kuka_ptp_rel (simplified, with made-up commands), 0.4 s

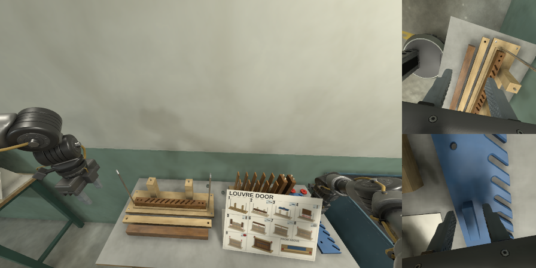R joints 62 52 -118 44 -41 20 100, 448 -645 41, 0 1 -100, -9 -100 -1, 42. L joints 118 49 -120 118 -75 12 -119, 461 350 384, 0 0 -100, 100 -9 0, 52. Torso joints 942. Base. Camera 139 -10 836, 82 -9 -56, -11 -99 0

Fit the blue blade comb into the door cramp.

R: PTP_REL {A1 -1.50, A2 -1.44, A3 0.02, A4 -2.73, A5 0.82, A6 1.28, A7 -0.09}
L: PTP_REL {A1 -0.06, A2 -0.13, A3 -0.01, A4 -0.19, A5 0.01, A6 0.05, A7 -0.06}
